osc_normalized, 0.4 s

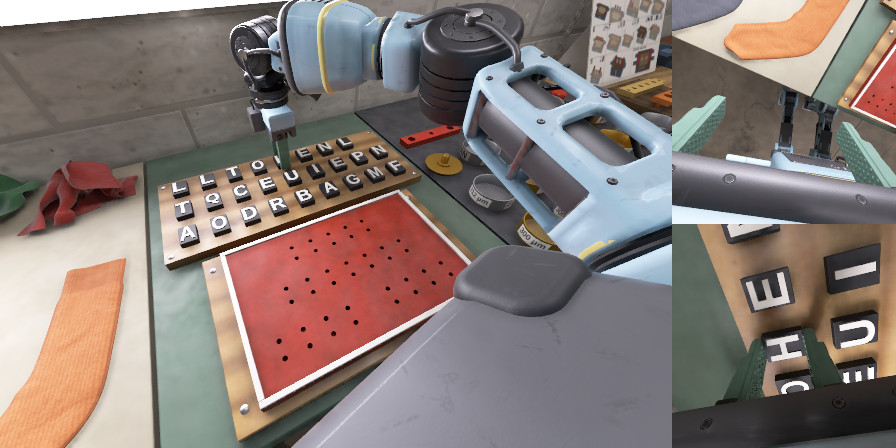R 681 -261 834, 0 -1 -100, -98 20 0, 37. L 378 210 1134, 0 0 -100, 0 -100 0, 110. Base. Head -38 48. Camera 216 -48 1172, 53 -41 -74, -61 -79 0

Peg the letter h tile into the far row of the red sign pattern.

[-0.068, 0.039, 0.176, 0.000, 0.000, 0.000, 0.51, 0.000, 0.000, 0.000, 0.000, 0.000, 0.000, -1.00, 0.000, 0.000, 0.000, 0.000, 0.000]
